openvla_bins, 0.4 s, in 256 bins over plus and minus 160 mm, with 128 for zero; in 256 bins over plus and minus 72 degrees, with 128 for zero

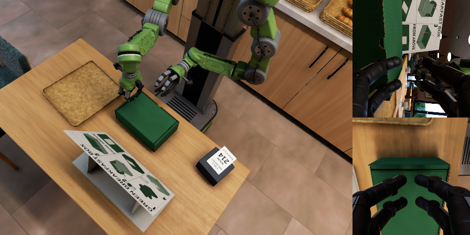R -196 -102 1094, -13 47 87, 63 -64 43, 10, tips 18 -13 147, 18 13 146, -18 13 146, -18 -14 146. L -73 -128 1144, -64 68 -36, 7 -41 -91, 28, tips 18 22 146, 18 -22 147, -18 -22 147, -18 22 146. Base. Camera 1084, 12 -47 -88

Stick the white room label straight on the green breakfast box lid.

84 87 114 128 128 128 21 128 128 128 128 128 128 128 128 128 128 128 128 155 148 116 132 131 127 56 128 128 128 128 128 128 128 128 128 128 128 128 128 128 128
